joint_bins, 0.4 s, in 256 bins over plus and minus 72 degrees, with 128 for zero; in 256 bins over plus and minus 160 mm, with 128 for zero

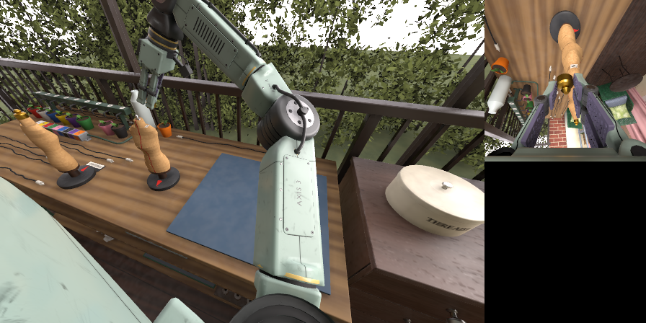R joints -17 113 -64 63 117 -96 -19, 504 532 324, -27 42 -86, -91 -41 9, 25. Torso joints 567. Base. Camera 228 45 505, 64 40 -66, 53 -85 0

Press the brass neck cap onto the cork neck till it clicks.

122 129 126 129 126 131 134 31 128 128 128 128
